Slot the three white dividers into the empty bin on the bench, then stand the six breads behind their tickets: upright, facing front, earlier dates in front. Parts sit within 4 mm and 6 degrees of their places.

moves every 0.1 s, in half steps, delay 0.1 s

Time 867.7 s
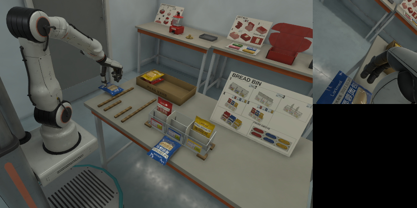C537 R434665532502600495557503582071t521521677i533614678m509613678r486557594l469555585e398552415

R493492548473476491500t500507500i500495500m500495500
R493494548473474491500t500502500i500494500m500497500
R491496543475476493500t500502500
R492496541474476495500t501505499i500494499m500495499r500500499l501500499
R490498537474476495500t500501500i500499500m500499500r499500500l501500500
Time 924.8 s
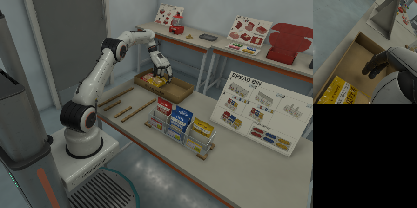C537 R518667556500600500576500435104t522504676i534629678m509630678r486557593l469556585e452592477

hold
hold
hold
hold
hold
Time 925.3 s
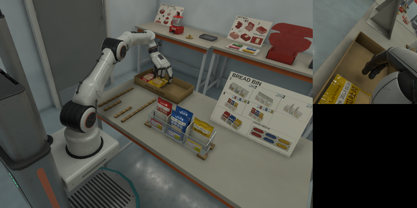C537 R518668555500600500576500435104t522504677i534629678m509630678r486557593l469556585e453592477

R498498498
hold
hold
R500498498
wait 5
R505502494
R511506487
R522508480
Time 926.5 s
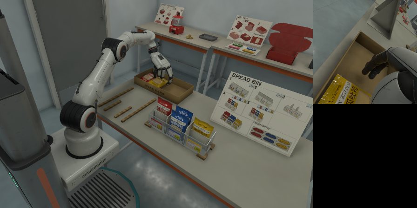C537 R519669555500600500576500435104t522504677i534629678m509630678r486557593l469556585e453592477

R529506475
R533504471
R531496473
R513474487
R493452505
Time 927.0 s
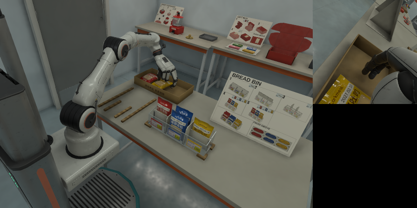C537 R526669549500600500576501435105t522503676i534629678m509630678r486558594l469556585e456589474

R476452522
R471470527
R480488518
R493494505
R500498498
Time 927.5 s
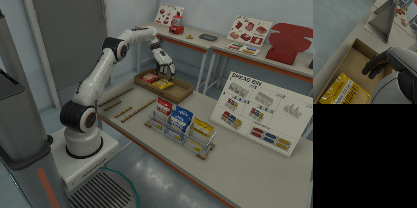C537 R521661554500600500576500435104t522504677i534629678m509630678r486558593l469556585e454591476

hold
R500500498
R498508498
R498520498500502500500
R496536496500506500500
R496546496500506500500
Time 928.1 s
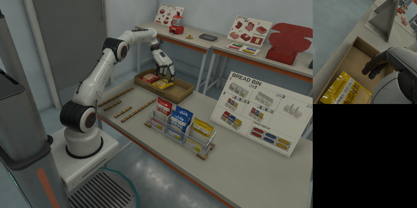C537 R521664554500600500575500434104t522504677i534629678m509630678r486558593l469556585e454592477

R496548496500506500500
R496544496500506500500
R496532498
R496516498500502500500
R498506498
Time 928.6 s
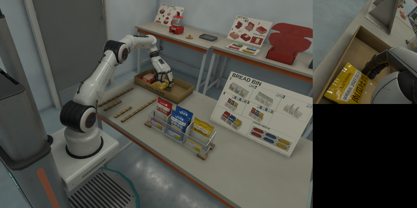C537 R520676554500600500572500430104t522504677i534629678m509630678r486558593l469556585e454595479

hold
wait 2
Rt500506500i500494500m500494500
Rt500512500i500489500m500489500
Rt500512500i500488500m500488500
Rt500504500i500498500m500498500l501500499
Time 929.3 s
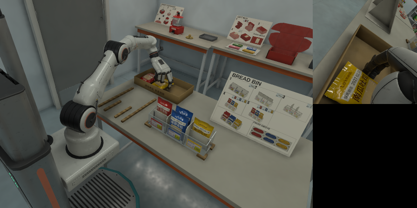C537 R520676554500600500571500430092t522510677i534623678m509624678r486558593l469556585e455596479

Rt500515499i499493500m500493499r500500497l501500497
Rt501529497i499486499m499486498r500500496l501500496
Rt502537494i499480498m499481497r500500496
Ri499482498m499483497r500500496l501501496
Rt501516497m500488499r500500496
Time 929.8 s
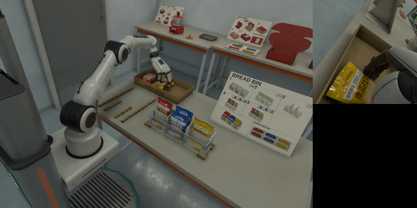C537 R520677554500600500571500430053t522534675i533608677m509609676r486557590l470556581e455596479

Rt500504500i500493500r500501496l501501497
Rt499498501i501497500m500496501r500501496l500501497
Rt499498501r500501496l500501497
Rt500500501i500497500m500497500r499501496l500501497
Rt500502500i500498500m500497500l500501498
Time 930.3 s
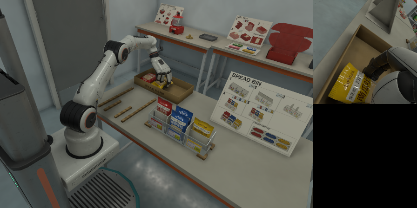C537 R520677554500600500571500430047t521534676i533602677m509603678r486558584l470558576e455596479

Rt500503500r499502500l500500501
R500492496t500501500i500499500m500498500r500500504l501499503
R500474496r500499506l501498505
R500452498r500499506l501498505
R500430498r500499505l500499505
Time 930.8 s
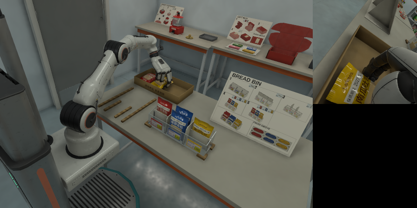C537 R520675554500600500571500430057t521526677i534604678m509605679r486558585l470557577e454595479

R500426498r500500504
R500442498
R500466498
R500486498l501499501
Rr500499501
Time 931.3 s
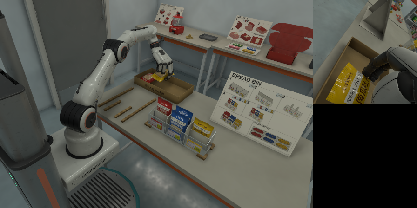C537 R520659554500600500571500430057t521526677i534604678m509605679r486558591l469556582e454593478

hold
hold
hold
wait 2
R489496493502494500500
R475492489502484500500
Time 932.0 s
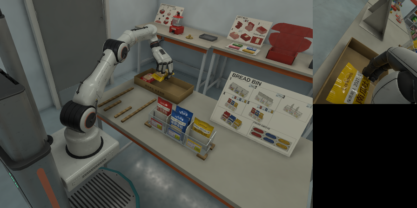C537 R520659554500600500571500430057t521526677i534604678m509605679r486557592l470555583e454593478

R459484488500474500500
R447484484500468500500
R440486481500466500500
R440486481502464500500
R438488481502464500500
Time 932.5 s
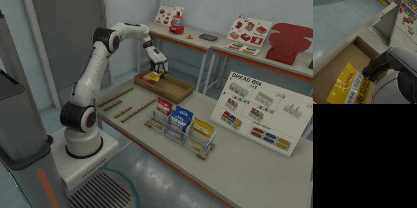C537 R509657550500600500586500449057t521526677i534604678m509605679r486557592l470555583e445576466

R436490479500464500500
R434492479500464500500
R430494480500466500500
R430498478500466500500
R428502478500464502500
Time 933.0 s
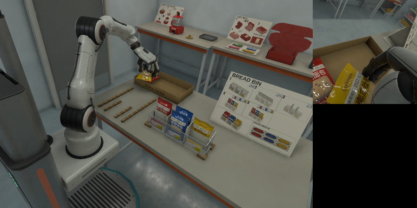C537 R491655546500600500598500482057t521526677i534604678m509605679r486557592l470555583e435563450

R430502478500464502500
R428502478502466502500
R428504478502466502500
R428506478500464502500
R428508478500464502500
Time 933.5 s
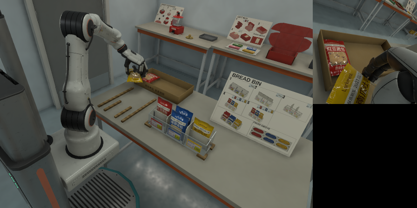C537 R471657540500600500599500516057t521526677i534604678m509605679r486557592l470555583e428556434

R430510478500464502500
R434512479502464502500
R436514479502464502500
R438516481500464502500
R439518483500464502500
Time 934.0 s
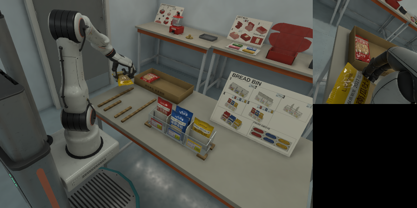C537 R452661535501600500587499549057t521526677i534604678m509605679r486557592l470555583e425553421

R443520484500466502500
R446522482502466502500
R455526485502470502500
R463530488500476502500
R481536494500486502500
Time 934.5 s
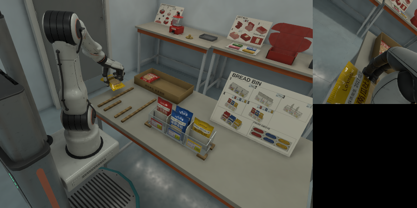C537 R436668530501600501566499575057t521526677i534604678m509605679r486557592l470555583e425552413

R492540497
R500532498
R502518498500500502500
R502508498
hold
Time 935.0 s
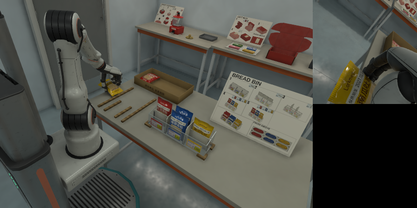C537 R433676530500600500561500579057t521526677i534604678m509605679r486557592l470555583e424552417

hold
hold
hold
hold
R502498500
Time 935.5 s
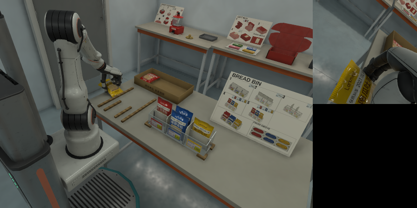C537 R433677529500600500561500579057t521526677i534604678m509605679r486557592l470555583e424552417

hold
R502498498
hold
hold
hold
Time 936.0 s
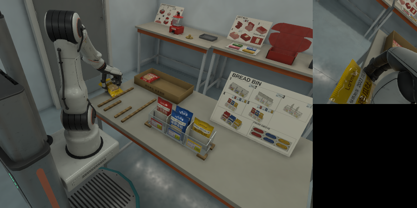C537 R433677530500600500561500579057t521526677i534604678m509605679r486557592l470555583e425552417

hold
Rt500505499i500499500m500498499
Rt500498500i500506501m500505500r500500501
Rt500487500i500516501m500515500l500500501
Rt500482499i500520499m500518499r500500502
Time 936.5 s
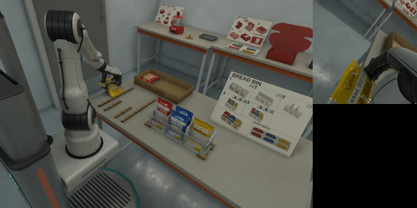C537 R434677530500600500561500579061t521525677i534606679m509608679r486557592l470555583e424552417

Rt500485499i500516499m500515499r500500501
Ri500508499m500508499
Rt501498500i500502500m500502500
Rm500499500
Rt500501500
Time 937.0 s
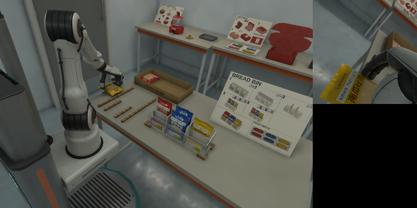C537 R433677530500600500561500579100t521505676i534627678m509628678r486557594l470555584e425552417

hold
hold
hold
R500480498t500504500i500496500m500496500
R500458500t500510500i500491500m500490500
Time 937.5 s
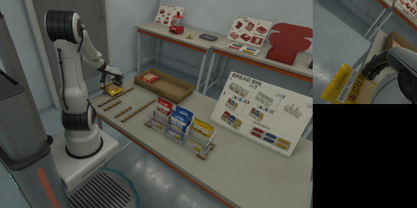C537 R433677530500600500561500579099t521506676i534627678m509627678r486557594l470555584e424552417

R499444508496496498500t500512500i500488500m500488500
R496444520490490497500t500512500i500488500m500488500
R492462535481484494500t500511500i500488500m500488500
R489482545475478491500t500509500i500489500m500489500
R487492551473476489500t500508500i500495500m500495500
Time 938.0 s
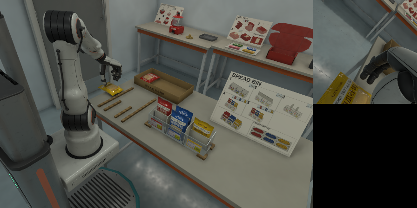C537 R433665533503600493556504583067t521522677i534610678m509610678r486557594l470555584e425552417

R487494549473476489500t500502500i500497500m500497500
R485496545473476491500t500502500
R486496541475476493500t500501500i500497500m500497500
R486498535475476493500t501510499i500494499m500495499r500501497l501501497
R484502533475476493500t500502500i500499500m500499500r500501500l501500500
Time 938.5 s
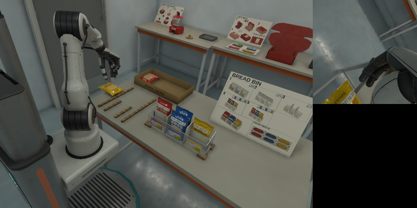C537 R429663545517594469538523590053t521529677i534603678m509603678r486557594l470555584e422557438

R483504528475476493500t500499500i500502500m500502500r500500501l500500501
R483506524474476495500
R484508520474476495500
R482510516472476495500
R480510514472476497500
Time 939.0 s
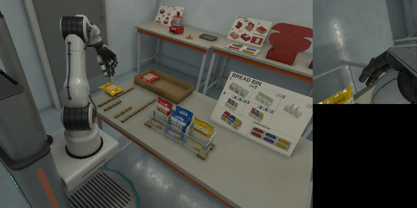C537 R425664552532582452520544588052t522530676i534603678m509603678r486557594l470555585e418566456

R481512510472476499500
R483512508474476499500
R481514504474476499500
R482516500472476499500
R482518498472476499500
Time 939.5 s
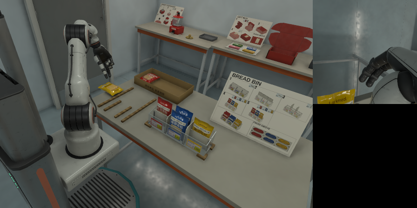C537 R421667555546567441502565576052t521530676i534603678m509603678r486557594l469556585e414578470

R481518494472476501500
R481518488472476501500
R482522482472478503500
R482522478472478503500
R483524474472476503500
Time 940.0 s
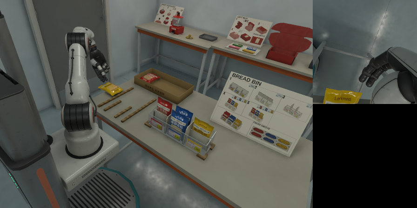C537 R416671553560550438487583554052t521530676i534603678m509603678r486557594l470556585e409589479

R483524470473476505500
R483524468473478505500
R485522470475480503500
R488516479482486502500
R494510483488492503500
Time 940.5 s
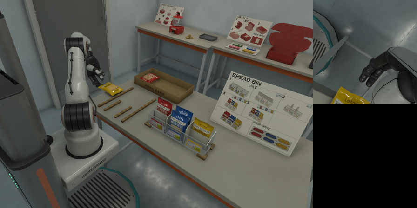C537 R412677546572537442475593528052t521530676i534603678m509603678r486557594l470556585e405596482

R497502492494496501500
hold
R500498498
hold
R504498496
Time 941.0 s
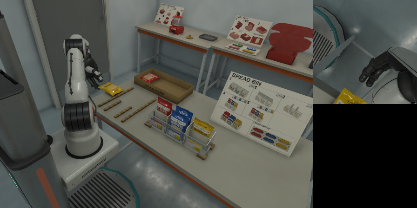C537 R412679544575534443473594521052t522530676i534603678m509603678r486557594l470556585e404597483

R515498488
R531498477502498500500
R548498467502496500500
R556496462500494500500
R546498469500496502500
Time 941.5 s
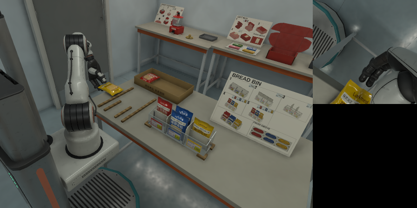C537 R420679539576534444473594520052t521530676i534603678m509603678r486557594l470556585e407591480

R528498479
R515498490
hold
hold
hold
hold
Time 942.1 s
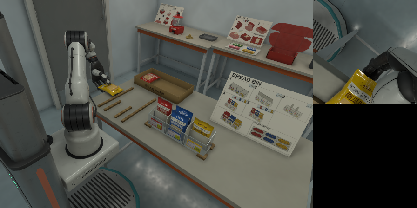C537 R425679536576535445472594520052t522530676i534603678m509603678r486557594l470556585e410585476

Rt500505500i500495500m500495500
Rt500511500i500489500m500489500
Rt500511500i500488500m500488500
Rt500510500i500488500m500488500
Rt500510500i500495500m500495500
Rt500504500i500494500m500495500
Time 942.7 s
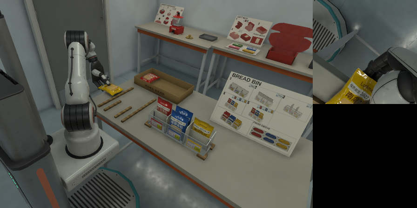C537 R425679536576535445472594520027t522541677i534589678m509589678r486557594l470556585e410585476

Rt500501499i500498499m500498499
Rt501514496i499491498m499491497r500500498l501500498
Rt503529491i498486495m499486494r500500496l501501496
Rt504538487i497482494m499482493r500500496
Rt503532488r500500496l501501496
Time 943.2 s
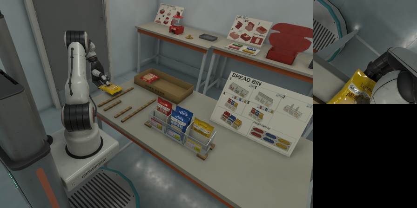C537 R425679536576534445472594520010t522550675i533581676m509582676r486557591l470556582e410585476

Rt503525490i498489496m499488495r500500496l501501497
Rt502521492i498491497m499491496r500500496l501501497
Rt502517494i499493498m500492497r500501496l500501497
Rt501512496i499495499m500494498r500501496l500500497
Rt501508498i500496500m500496500r500501496l500501497
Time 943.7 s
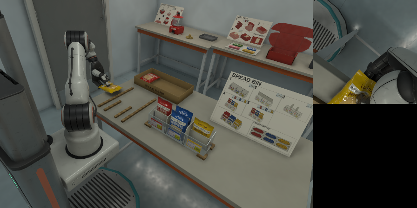C537 R425679536576534445472594520007t522552675i533579676m509581676r486558585l470558577e410585476

Rt501506499i500497500m500497500r499501496l500501497
R500498498t500505499i500497500l500501497
Rt500506499m500497499r499502498l500501499
Rt500506499i499498500r500502501l500500501
Rt500506499r500501503l501499503
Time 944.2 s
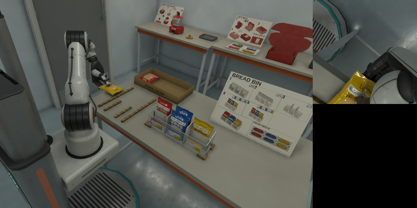C537 R425679536576534445472594520014t521546677i534581678m509582678r486559580l469559573e410585476

Rt500506499m500497500r500499504l501498504
Ri500498499r500499505l501498504
R500492498502500502500r500499505l501499504
R502480496507500507500t500506499r500499504l501499504
R505462494512500515500r500499503
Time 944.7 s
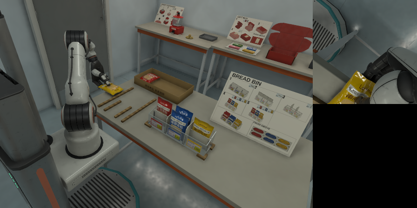C537 R425678536576536446471593521016t521545678i534581678m509582679r486558588l470557579e410585476

R507444495520500524500r500499502l500499502
R511432491523502527500r500500502
R520428482521506526500l500500501
R531426471520510522500
R545426459518516516500r500500501l501500501
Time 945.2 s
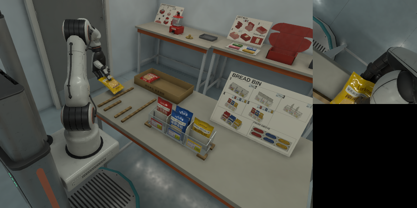C537 R428664533565560453453580537015t521545678i534581678m509582679r486558591l470556582e418569461

R556422450515520514500
R562422444513522511500
R564422443511522509500
R564424443511522509500
R565426441511524509500
